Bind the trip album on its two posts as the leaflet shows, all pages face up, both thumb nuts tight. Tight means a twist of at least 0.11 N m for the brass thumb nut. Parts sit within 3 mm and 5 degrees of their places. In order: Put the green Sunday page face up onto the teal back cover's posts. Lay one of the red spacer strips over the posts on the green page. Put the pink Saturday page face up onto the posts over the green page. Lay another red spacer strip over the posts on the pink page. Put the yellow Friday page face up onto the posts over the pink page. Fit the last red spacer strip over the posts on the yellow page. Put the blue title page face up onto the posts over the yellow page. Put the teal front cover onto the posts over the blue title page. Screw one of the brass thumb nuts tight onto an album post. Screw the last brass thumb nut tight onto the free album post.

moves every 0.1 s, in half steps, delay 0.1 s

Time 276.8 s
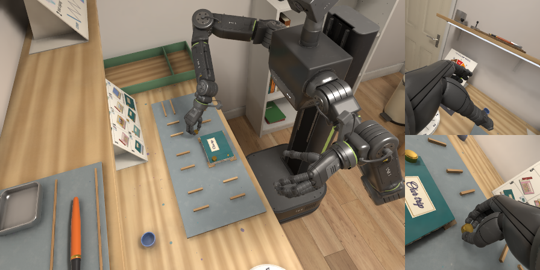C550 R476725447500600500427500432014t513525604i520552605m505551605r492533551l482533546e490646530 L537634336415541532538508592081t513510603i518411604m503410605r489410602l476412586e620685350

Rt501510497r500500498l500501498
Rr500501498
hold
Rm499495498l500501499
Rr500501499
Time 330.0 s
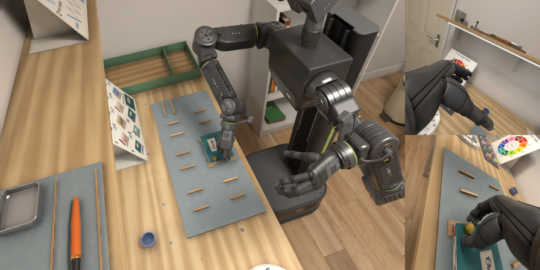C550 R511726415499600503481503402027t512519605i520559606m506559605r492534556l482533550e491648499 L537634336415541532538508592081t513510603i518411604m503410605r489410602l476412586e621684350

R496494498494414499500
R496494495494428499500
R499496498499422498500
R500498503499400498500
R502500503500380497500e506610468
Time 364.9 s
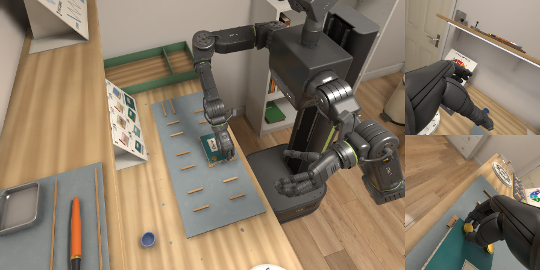C550 R510726414499600500531501405011t507528604i521551606m505551604r491535547l482534543e490654503 L537634336415541532538508592081t513510603i518411604m503410605r489410602l476412586e621684350

Rt510516495i498491497m500495498r500501500
Rt511518494i498490496m500494497
Rt511520493i497489496m500493497
Rt511521492i497488495m500492496
hold
Rt512521492
R504496502
hold
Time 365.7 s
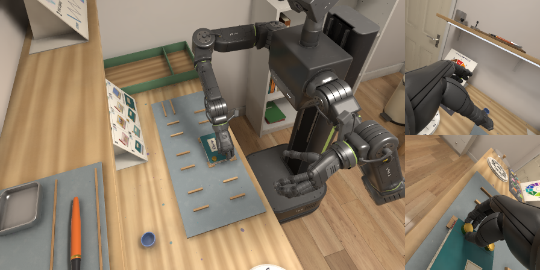C550 R510726414500600500527501404011t508528604i521551605m505551604r492536547l482535543e490652503 L537634336415541532538508592081t513510603i518411604m503410605r489410602l476412586e621684350

hold
Rt513521492
hold
hold
R502498503500526500500e500504503
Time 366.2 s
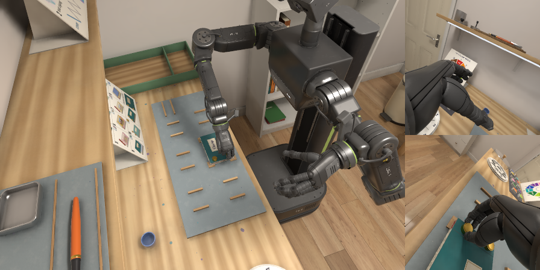C550 R510726414499600500527501404011t509527604i521551605m505551604r492536547l482535543e490652503 L537634336415541532538508592081t513510603i518411604m503410605r489410602l476412586e621684350

R502498503500548500500
R501498502497546500500t513522491i497487495m499493497
hold
hold
hold
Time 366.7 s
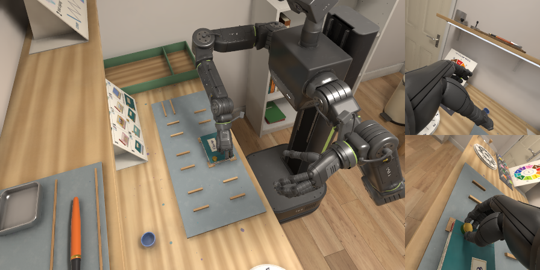C550 R510726414500600500505500400011t509527604i521551605m505550604r492536547l482535543e490653504 L537634336415541532538508592081t513510603i518411604m503410605r489410602l476412586e621685350

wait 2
Rt507511497i498493498m500498499
Rt499500500i500499500m500501500
Rt500499500i500501500
Rt501499500i500502500m500502500
R502498503t502499500i500503500m500502500
R502498503t502498500i500503500m500503500
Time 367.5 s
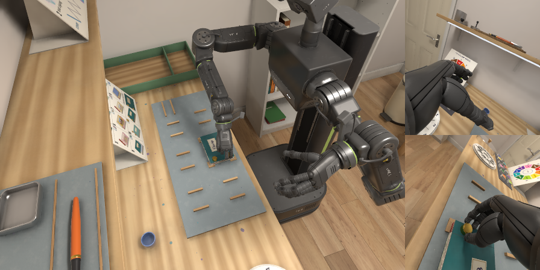C550 R510726414500600500504500400014t508525604i521552606m504551604r492536547l482535543e490653504 L537634335415541532538508592081t513510603i518411604m503410605r489410602l476412586e621685350

Rt503492500i500508500m500509501r500498502l500500502
Rt504492500i499507500m501509501r500498503l500499503
Rt503495500m501506501r500498506l500498505
hold
Rl500500502
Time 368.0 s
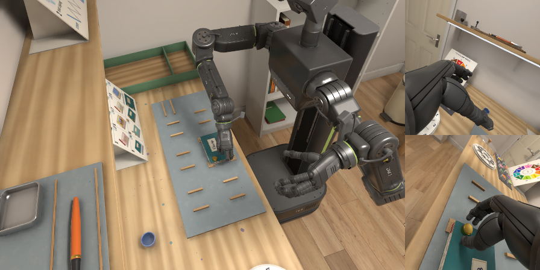C550 R511726414500600500504500400031t512517604i521561606m505560605r492534550l482534546e490653504 L537634336415541532538508592081t513510603i518411604m503410605r489410602l476412586e621684350

Rt500501500r500500502l501500501
R501494502r500500502l501500501
R501488502l501499502
R501476502l500500501
R501466502r500500501l500500501
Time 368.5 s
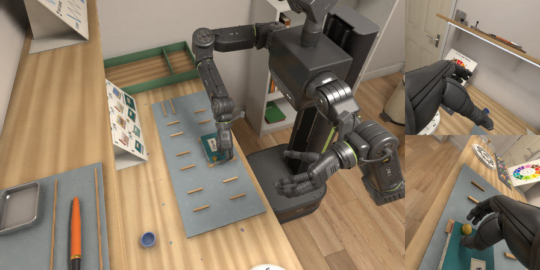C550 R510725414500600500504500400030t512518604i521561606m505560605r492534555l482533549e490653504 L537634336415541532538508592081t513510603i518411604m503410605r489410602l476412586e621684350

R494464512498504501500
R480468527492514503500
R463472541486522508500
R451472555480530510500
R444470563478534511500
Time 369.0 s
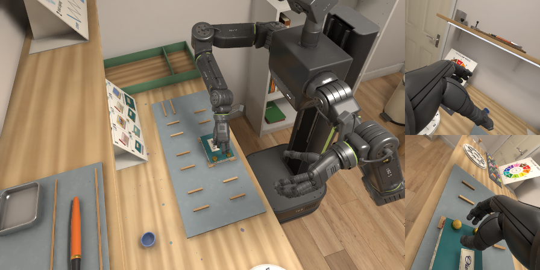C550 R506718418497600495496495400030t512518604i521561606m505560605r492534556l482533550e489650510 L537634336415541532538508592081t513510603i518411604m503410605r489410602l476412586e621685350

R442470567477538509500
R441470568477538509500
R441472568477538512500
R439470566477538512500
R439472566477538512500e522530581
